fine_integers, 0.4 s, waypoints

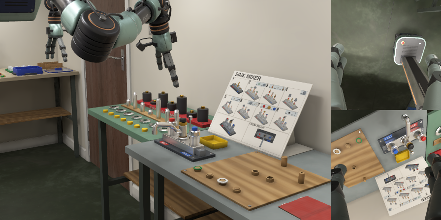R 452 -346 326, 34 10 -94, 41 88 24, 126, tips 0 -75 146, 12 74 147, -12 74 147. L 411 361 322, 0 0 -100, 0 -100 0, 126, tips 0 75 145, 12 -74 147, -12 -74 147. Base. Camera -427 -1341 531, 64 73 -24, 75 -66 0
45234,-34646,32562,6593,27424,2606,12610,0,-7493,14556,1151,7367,14672,-1152,7367,14672,41084,36137,32246,-31412,3,37,12610,0,7515,14544,1151,-7409,14653,-1152,-7409,14653,0,0,0

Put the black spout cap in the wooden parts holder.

40815,-30380,20930,7456,29699,257,12610,0,-7487,14559,1152,7360,14675,-1152,7361,14675,41102,36198,32217,-31411,4,24,12610,0,7515,14544,1152,-7409,14653,-1152,-7409,14653,0,0,0
